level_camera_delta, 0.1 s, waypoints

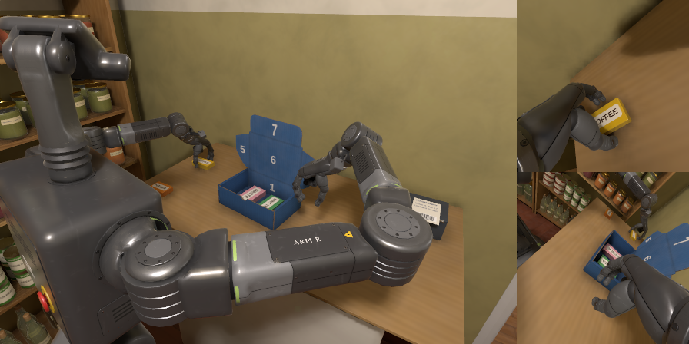R 145 465 675, 0 100 0, -84 0 55, 32, tips 15 23 124, 24 70 125, 6 70 125, -10 41 66, -21 39 60. L -233 583 1130, 0 100 0, -51 0 -86, 72, tips 15 -4 124, 24 -91 126, 6 -91 126, -10 -40 66, -22 -39 59. Base. Camera 1469, 0 49 87, 100 -1 0

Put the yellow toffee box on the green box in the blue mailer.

R501500499500501500501t500500500i500500500m499500500r500500500l500500500 L500504501500501499487t500493500i500506500m500508500r500500500l500500499 B500500500
